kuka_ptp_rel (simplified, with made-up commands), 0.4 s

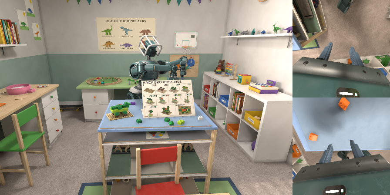R joints 108 32 -102 93 -75 88 -91, 480 -130 134, 0 -1 -100, -49 -87 1, 54. L joints 126 66 -115 131 -74 87 89, 327 251 131, -1 0 -100, -47 88 0, 54. Torso joints 257. Base. Camera 1473 -1459 584, -68 67 -31, 70 71 0

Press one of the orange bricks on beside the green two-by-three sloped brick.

R: PTP_REL {A1 -4.38, A2 0.00, A3 -5.03, A4 -14.76, A5 -1.51, A6 -4.58, A7 19.01}
L: PTP_REL {A1 -0.06, A2 0.01, A3 -0.05, A4 0.08, A5 -0.11, A6 -0.08, A7 0.06}
